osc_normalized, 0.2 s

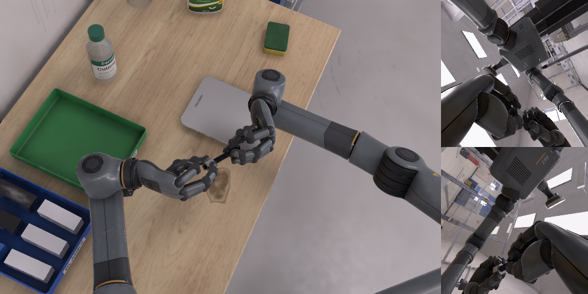R 493 196 248, -27 95 14, -88 -30 36, 7, tips 17 37 123, 25 61 124, 6 60 123, -14 43 57. L 480 258 252, 23 -97 0, 93 22 -31, 12, tips 17 -33 122, 25 -62 124, 6 -62 124, -13 -42 57. Camera 88 456 1223, 39 -22 -89, -35 -93 8

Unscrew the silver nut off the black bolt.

[0.013, 0.001, 0.006, 0.147, -0.668, -0.001, 0.99, 0.000, 0.000, 0.000, 0.000, 0.000, 0.000, 0.000, 0.000, 0.000, 0.000, 0.000, 0.000, 0.000, 0.003, -0.002, -0.121, 0.555, -0.005, 1.00, 0.000, 0.000, 0.000, 0.000, 0.000, 0.000, 0.000, 0.000, 0.000, 0.000, 0.000, 0.000]
